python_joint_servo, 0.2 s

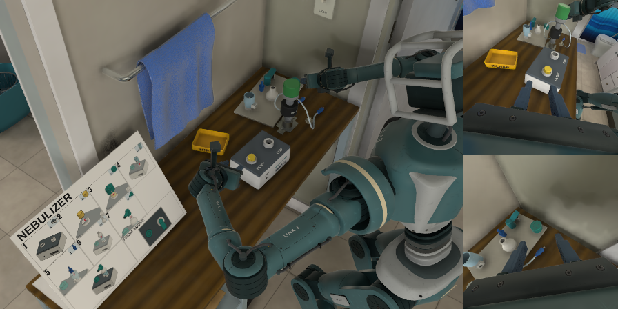R joints 79 35 -87 104 -151 90 92, 589 -174 115, 73 -28 -62, -36 -93 -1, 57. L joints 75 96 -87 116 -40 43 -70, 406 304 134, 41 -74 -54, -87 -49 1, 34. Torso joints 328. Base. Camera -343 854 1196, 55 -40 -74, -58 -81 1
right.servo_j([1.383, 0.604, -1.524, 1.813, -2.634, 1.562, 1.598])
right.gripper.move(0.057)
left.servo_j([1.315, 1.676, -1.526, 2.018, -0.697, 0.749, -1.215])
left.gripper.move(0.034)
torso.move(0.328)
base.move(0.000, 0.000, 0.000)

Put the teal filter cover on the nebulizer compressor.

right.servo_j([1.366, 0.557, -1.532, 1.736, -2.655, 1.524, 1.596])
left.servo_j([1.315, 1.676, -1.526, 2.018, -0.695, 0.750, -1.216])
